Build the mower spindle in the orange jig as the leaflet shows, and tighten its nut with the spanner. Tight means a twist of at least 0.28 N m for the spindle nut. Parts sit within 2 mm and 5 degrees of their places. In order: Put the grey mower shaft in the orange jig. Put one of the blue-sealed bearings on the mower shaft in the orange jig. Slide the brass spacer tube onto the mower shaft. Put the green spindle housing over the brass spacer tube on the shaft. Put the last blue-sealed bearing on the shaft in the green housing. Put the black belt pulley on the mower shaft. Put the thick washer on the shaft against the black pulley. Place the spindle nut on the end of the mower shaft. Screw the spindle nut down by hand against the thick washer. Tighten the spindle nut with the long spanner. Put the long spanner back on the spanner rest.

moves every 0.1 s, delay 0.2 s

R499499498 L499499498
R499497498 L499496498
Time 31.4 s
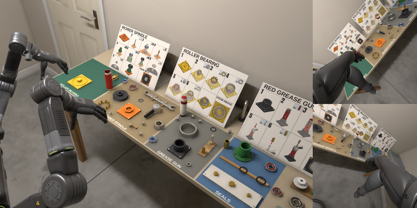C541 R433684430500600500588500547096t515488623i521606624m504606625r487607622l472604602e432677354 L372697526500600500412500453096t515512623i521394624m504394625r487393622l472396602e308712523

R498492498e497493499 L498491498e499494499
R497485498e495486498 L498485498501500499500e498488498
R497480497501500499500e494480497 L498480497e497483497
R498477497e493477496 L498477497e498479496
R499474498e491474497 L499473498e501476496
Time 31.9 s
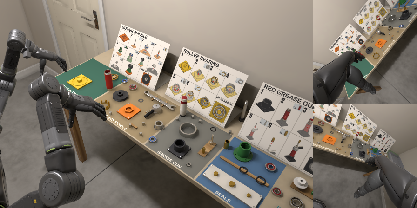C541 R432680430500600500588500547096t515488623i521606624m504606625r487607622l472604602e430674354 L372692526501600501412501453096t515512623i521394624m504394625r487393622l472396602e307709522

R500471499e490473499 L500470499e505474496
R500473499e491475499 L501473499e503477496
R500477498e493477499 L500477499e501479497
R500479498e494479498 L499478498e500480497
R500479499e494479498 L500479498e500481497
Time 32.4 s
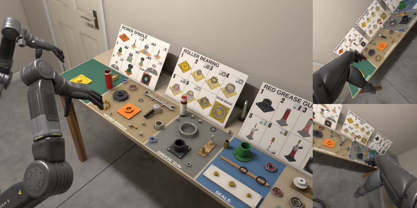C541 R432665430500600500588500547096t515488623i521606624m504606625r487607622l472604602e425658352 L371677526501600500412501453096t515512623i521394624m504394625r487393622l472396602e308694520

R500479499e495479499 L500479498e500481497
R500479498e495478499 L500478499e500480497
R500479498e495478498 L500478499e499479497
R501479498e495479499 L500479498e500480497
R501480499e496480500 L500480498e500481498
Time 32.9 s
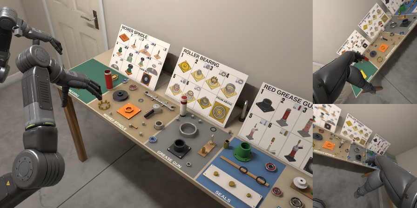C541 R432654430501600500588499547096t515488623i521606624m504606625r487607622l472604602e422646351 L372666526501600500412501453096t515512623i521394624m504394625r487393622l472396602e309683518

R500480499e496479500 L500480499e500481498
R500479499e496478500 L500478499500500500500e501479498
R500479498e497479500 L500478499e500479498
R500478498500500500500e497478500 L501477498e500479498
R500479499e497478500 L501479499e500480498
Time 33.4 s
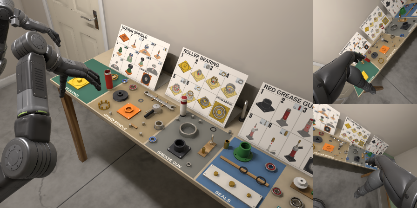C541 R432643430500600500588499547096t515488623i521606624m504606625r487607622l472604602e420635350 L372656526501600500412501453096t515512623i521394624m504394625r487393622l472396602e309672517

R500479499e497477500 L500478499e500479499
R501481499e498479500 L500480499e498480499
R500485498e500482499 L500485498e496483500
R500490498e501488499 L500490498500500501500e497489500
R500495498e500494500
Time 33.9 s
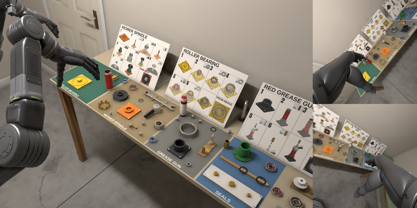C541 R433634430500600500588500547096t515488623i521606624m504606625r487607622l472604602e419624350 L372646526500600500412500453096t515512623i521394624m504394625r487393622l472396602e308662516

R500499498500500501500
hold
hold
hold
hold
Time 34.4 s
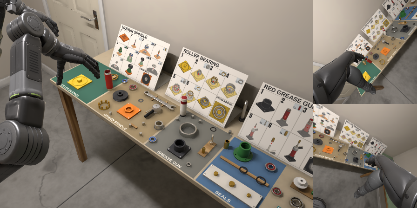C541 R433633430499600500588501547096t515488623i521606624m504606625r487607622l472604602e419623350 L372645526500600500412500453096t515512623i521394624m504394625r487393622l472396602e308661516

B504500502
B510500505
B518500508
B525501511
B532501514
B538501517
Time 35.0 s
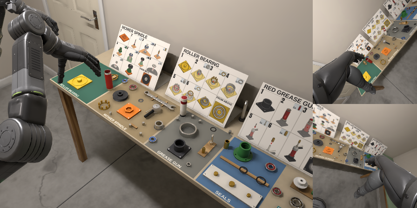C541 R435632434500600500588500548096t515488623i521606624m504606625r487607622l472604602e426623355 L373645529500600500412500452096t515512623i521394624m504394625r487393622l472396602e312661519

B544501520
B548501522
B552501523
B557502525
B559502527
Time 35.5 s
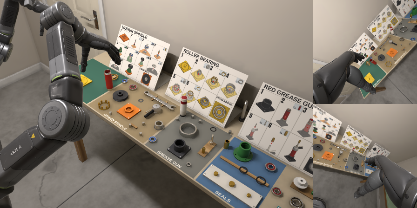C541 R452633454500600500584500554096t515488623i521606624m504606625r487607622l472604602e449623375 L383645544500600500416500446096t515512623i521394624m504394625r487393622l472396602e322661530

B561502528
B562502528
B563502528
B562502528
B560502527
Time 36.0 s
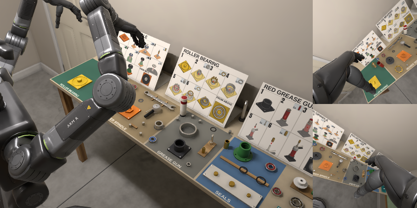C541 R472633483500600500578500562096t515488623i521606624m504606625r487607622l472604602e477623405 L395645566500600500422500438096t515512623i521394624m504394625r487393622l472396602e335661546

B558502526
B554502525
B549502523
B545501520
B539501518
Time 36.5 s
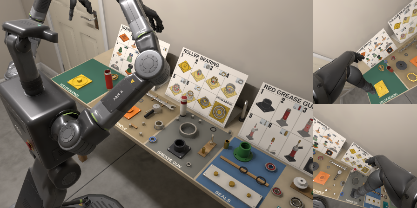C541 R487633511499600500572501569096t515488623i521606624m504606625r487607622l472604602e496623429 L403645586499600500428499431096t515512623i521394624m504394625r487393622l472396602e344661559

B533501515
B527501512
B519500508
B512500505
hold
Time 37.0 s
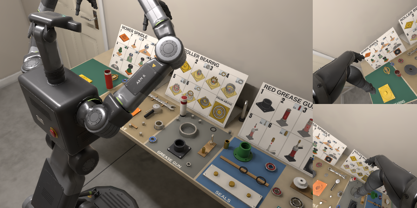C541 R497633532499600500568501574096t515488623i521606624m504606625r487607622l472604602e511623451 L407645601500600500432500426096t515512623i521394624m504394625r487393622l472396602e350661571

hold
hold
hold
hold
hold
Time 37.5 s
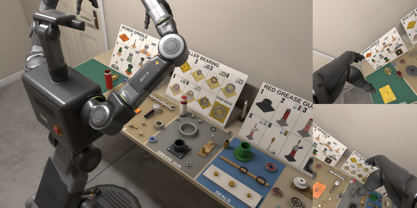C541 R497632533500600500567500574096t515488623i521606624m504606625r487607622l472604602e512623453 L407645602500600500433500426096t515512623i521394624m504394625r487393622l472396602e351661571

hold
hold
hold
hold
Li499500500m500507500r500502500
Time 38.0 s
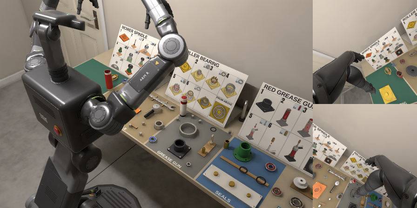C541 R497633533500600500567501574096t515488623i521606624m504606625r487607622l472604602e512623453 L408645603500600500433500426096t515512623i521394624m504394625r487393622l472396602e351661571

L501499499i497500500m500533494r500520501l501508504
Li495500500m501556473r501552487l503537506
Li495500500m502552457r502563458l507561486
Lm502529460r502543447l507555457
R500499498 Lr502516459l505528453
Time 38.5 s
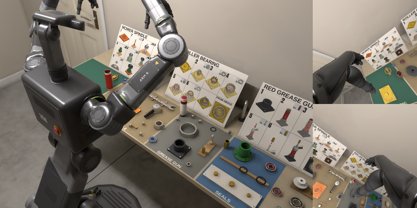C541 R497633533500600500567500574096t515488623i521606624m504606625r487607622l472604602e512623453 L408645603500600500433500426086t515512623i518394624m504427618r488416622l473407607e351661571

Lm501503491r501502485
Lm500501494r500500498l500499493
Lm500500496r500500498l500500498
Lr500499497l500500498
Ri499500500m500493500r500499500 Lr500500498l500500498
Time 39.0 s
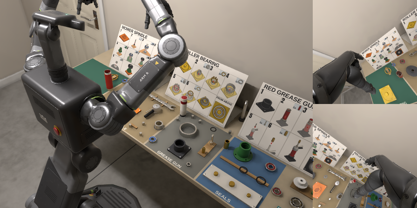C541 R497633533500600500567500574096t515488623i521606624m504606625r487607622l472604602e512623453 L408645603500600500433500426071t515512623i515395624m506457576r490460569l479461562e351661571

Ri497500500m500467494r500480501l501492504 Lr500500499
Ri495500500m501444473r501448487l503463506 Lr500500499
Ri495500500m502448456r502437457l507439486
Rm501471460r502457447l507445457
Rm501491478r502485460l505472453
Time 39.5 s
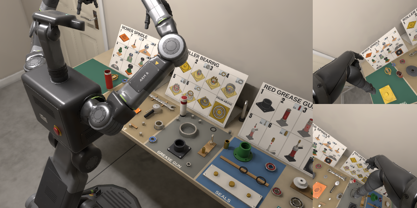C541 R497633533500600500567500574086t515488623i518605624m505573618r488584622l473593607e512623453 L408645603500600500433500426072t515512623i515395624m506457575r490460567l479461560e351661571

Rm501498493r501498486
Rm501500494r500500498l500501493
Rm500500495r500500498l500500498
Rr500500498l500500498
Rr500500498l500500498
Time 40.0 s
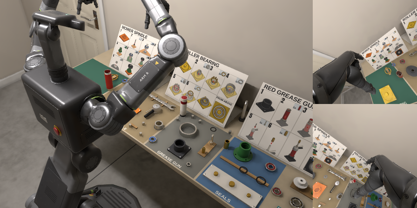C541 R497633533500600500567500574072t515488623i515605624m506543578r490540570l479539562e512623453 L408645603500600500433500426072t515512623i515395624m506457575r490460566l479461560e351661571

Rr500500498
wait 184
R503501497t500504501i500490502 L499502497t500496501i500510502
R508504497501501499500t500510502i500485502e503499493 L498508495499501499500t500490502i500516502e488504497
R515508496501502498500t500511501i500484501e506499487 L497516493498503498500t500489501i500516501e478507494
R520512494501502498500t500513500i500488500e509502487 L496523491497504498500t500487500i500512500e470509491
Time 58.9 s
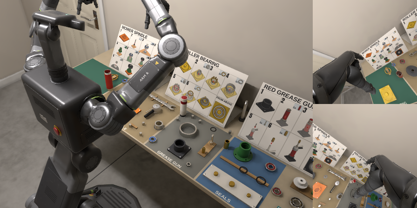C541 R498633533500600500567500574067t515490624i515600625m506543574r490540566l479539560e513623452 L408646602500600500433500426067t515510624i515400625m506457575r490460566l479461560e349662571

R528517493502503497500t500510500i500489500 L495532489496505497500t500490500i500509500e462512486
R535521492502503496500t500511500i500488500 L495539487495505496500t500489500i500505500
R540524491502504496500t500512500i500488500 L494546485495506495500t500495500i500504500
R543527490503504496500t500511500i500488500 L493550483494507495500t500496500
R545528490503504495500t500510500i500495500 L491552483494508495500t500497500
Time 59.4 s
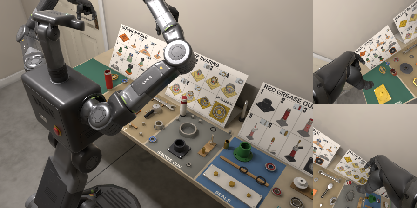C541 R512642531505600503571494570038t515508625i515579626m506543574r490540566l479539560e521628443 L405663597505600493427498432040t515492625i515417626m506456575r490460566l479461560e330668563

R545527490503505495500t500509500i500495500 L492552483494508495500t499500500i500501500
R545527490503505495500t500501500i500498500 L492553483494507495500t500495500i500507500m500500499r500500499l500499499
R546528490502505495500t500507499i501487498m500500499r500500498l500501499 L492553484494507495500t500499500i499500500m500500499r500499500
R546528491502504495500t500501500i500499500m500500501r500500499 L492551485494507495500t500496500i500503500r500499500
R546529492503504495500t500502500i499500500 L493547486495506495500t500500499i500496500m500500501r500500501
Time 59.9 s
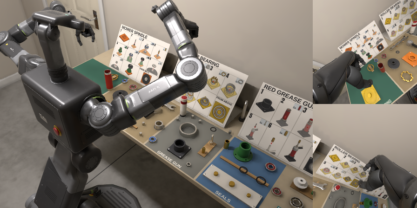C541 R536657526514599507576485564022t515520625i515570626m506543574r490540566l479539560e529639433 L401691588511598481418498443034t515488625i515422626m506456574r490460566l479461559e310665546

R546529491503505495500t500502500i499505500m500500501r500500501l500500501 L495540488496505496500t500500499m500500501l500500501
R545528491503505495500 L496531490497504497500t500501500
R546528491503505495500i500501500 L497523493497503498500
R546528491503504495500 L498515495498502498500
R546528491503504495500 L499508497499502499500
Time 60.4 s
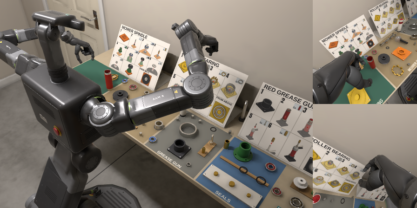C541 R561672522523597509579475556017t515524624i515568625m506543575r490540566l478539560e534649426 L398713582515595472413500451035t515488624i515419626m506456575r490460567l478461560e306661541

R545528491503505495500 L500503498
R545529491503505495500
R545529491503504495500
R542531492503504495500
R538533492503504495500
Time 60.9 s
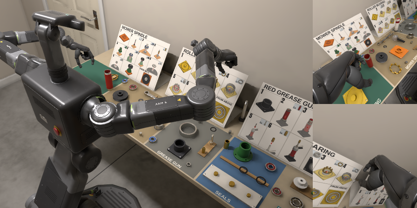C541 R585688518532594511581466549016t515524624i515568625m506543575r490540566l478539560e536659423 L398716581516594470412500453035t515488624i515419626m506456575r490460567l478461560e306661541

R533538493503504496500
R528540494502503496500
R523542496501502497500
R518541497501502498500
R512536497502502498500
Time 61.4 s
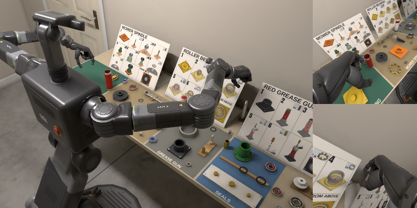C541 R603705515539591513581459542016t515524624i515568625m506543575r490540566l478539560e536667424 L398716581516594470412500453035t515488624i515419626m506456575r490460567l478461560e306661541

R509530497
R506522498
R504514498
R502507498
R501503499
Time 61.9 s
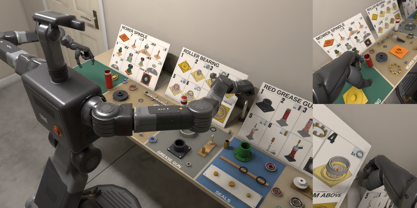C541 R610724514542590513581457540016t515524624i515568625m506543575r490540566l478539560e535676428 L398716581516594470412500453035t515488624i515419626m506456575r490460567l478461560e306661541

hold
hold
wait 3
R500498498 L500498498
hold
R500498498
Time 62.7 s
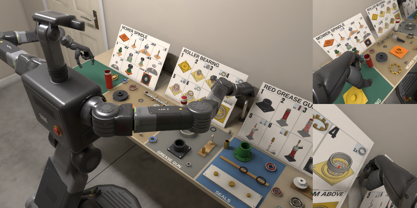C541 R610725514542590513581456540016t515524624i515568625m506543575r490540566l478539560e535677428 L398716581516594470412500453035t515488624i515419626m506456575r490460567l478461560e306661541

hold
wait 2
R501500499500500499500
hold
R501502500
R501502501501500499500
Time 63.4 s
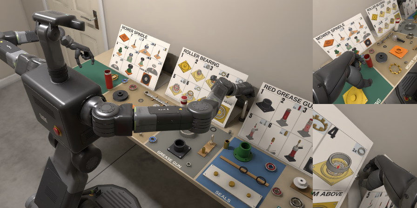C541 R610725514543589513580456540016t515524624i515568625m506543575r490540566l478539560e535677428 L398716581516594470412500453035t515488624i515419626m506456575r490460567l478461560e306661541

R501503502
R501504502501500498500
R502504502501500498500
R502504502502500498500
R502504501
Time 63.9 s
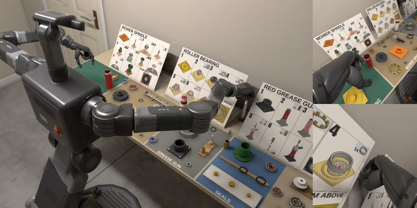C541 R611727515545588514579454539016t515524624i515568625m506543575r490540566l478539560e535679430 L398716581516594470412500453035t515488624i515419626m506456575r490460567l478461560e306661541

R502504501501500498500
R502504501
R501504501501500499500
R501504501501500499500
R500504500
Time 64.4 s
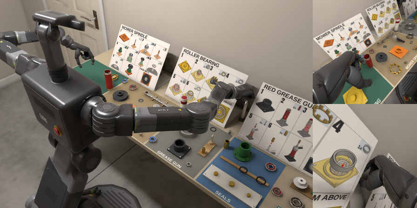C541 R612730516547587516578451538016t515524624i515568625m506543575r490540566l478539560e534681431 L398716581516594470412500453035t515488624i515419626m506456575r490460567l478461560e306661541

R500504499
R500504499
R500504499
R500504499
R500504499
